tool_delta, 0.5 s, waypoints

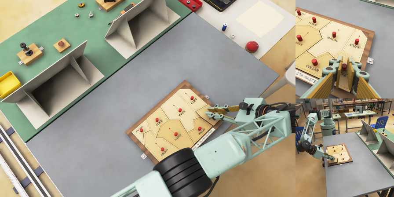R 260 1061 412, -60 72 35, 52 1 86, 12. Base. Camera 1121, -3 91 42, 100 3 0

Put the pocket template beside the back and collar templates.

R498502504499501499488 B500500500
